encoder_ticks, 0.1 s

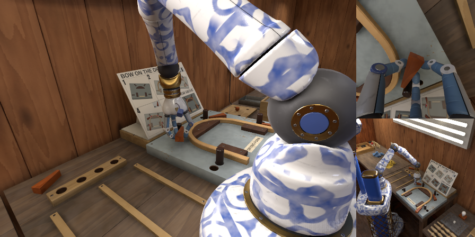R joints 39 44 -43 105 35 47 -74, 191 -431 87, -7 1 -100, 90 -43 -7, 28, tips 0 -27 147, 16 11 144, -16 11 145. Torso joints 574. Base. Camera 283 223 414, -13 -92 -37, -98 17 -6
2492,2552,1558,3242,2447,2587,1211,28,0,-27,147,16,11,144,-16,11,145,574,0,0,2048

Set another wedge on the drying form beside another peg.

2500,2565,1567,3246,2460,2569,1215,13,0,-13,141,17,1,142,-17,3,143,574,0,0,2048
